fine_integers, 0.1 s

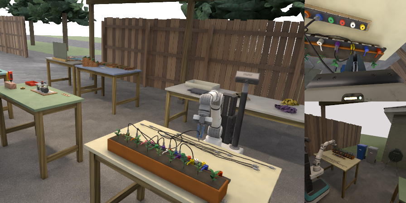R 700 171 234, 39 13 -91, -34 94 -1, 12. Base. Camera 1868 740 816, -74 -61 -29, -65 76 6
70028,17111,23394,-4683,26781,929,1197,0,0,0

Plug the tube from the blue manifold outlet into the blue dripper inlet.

72014,22607,22412,-3604,25934,881,0,-1,5,0
